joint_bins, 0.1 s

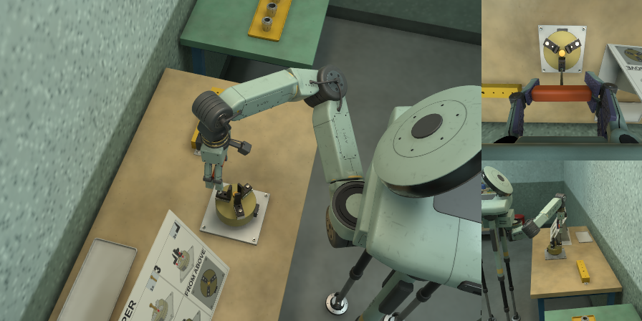R joints 67 111 -59 111 -55 110 -126, 586 -32 221, -4 0 -100, -4 100 0, 78. Torso joints 618. Base. Camera 349 616 1351, 14 -52 -84, -96 -29 1

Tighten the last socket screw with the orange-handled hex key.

127 126 129 129 127 130 120 145 128 128 128 128
